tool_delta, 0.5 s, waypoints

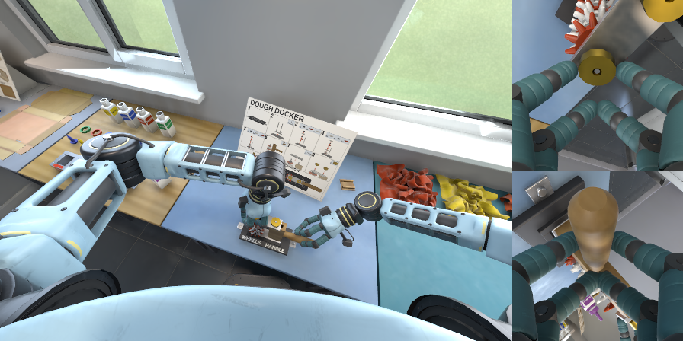R 148 604 155, -79 57 -22, -26 -64 -72, 19, tips 19 -20 131, 19 16 131, -19 6 130, -19 -5 131. L -18 523 191, -20 98 -6, 30 0 -95, 28, tips 18 21 131, 19 -23 131, -19 -7 131, -19 7 131. Base. Camera 705, 0 83 56, 100 0 0

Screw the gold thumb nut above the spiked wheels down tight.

R500500500500500500485t500512496i502480491m500483491r500518490 L501499500501500507477t500466482i500548468m500543461r500457460 B500500500
